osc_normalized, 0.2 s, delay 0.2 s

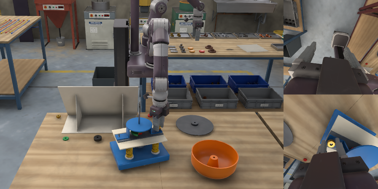R 42 -612 145, 0 0 -100, -60 -80 0, 32. L 399 300 333, 0 0 -100, 0 -100 0, 94. Base. Camera -105 -1801 914, 5 89 -45, 100 -4 2

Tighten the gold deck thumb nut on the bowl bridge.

[0.003, -0.004, 0.000, 0.003, -0.001, 0.481, 0.99, 0.000, 0.000, 0.000, 0.000, 0.000, 0.000, -1.00, 0.000, 0.000, 0.000]
